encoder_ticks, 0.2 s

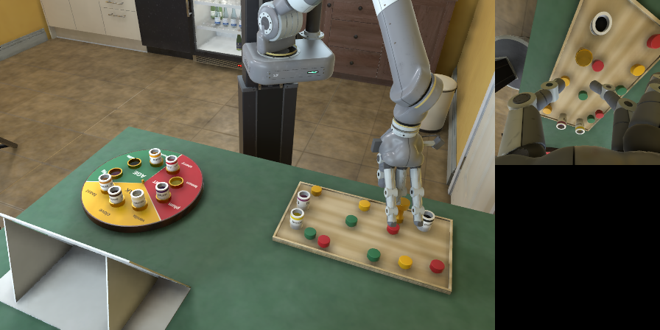R joints -27 45 -20 87 2 60 -6, 660 143 109, -1 0 -100, 99 -15 -1, 46, tips 0 -35 176, 30 124 157, 0 34 178, -30 125 157. Torso joints 821. Base. Camera 1351 -338 769, -78 14 -60, 18 98 -1
1739,2559,1821,3042,2068,2730,1979,46,0,-35,176,30,124,157,0,34,178,-30,125,157,821,0,0,2048

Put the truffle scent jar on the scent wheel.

1718,2612,1826,2944,2056,2779,2010,46,0,-36,176,30,124,158,0,34,178,-30,124,158,821,0,0,2048
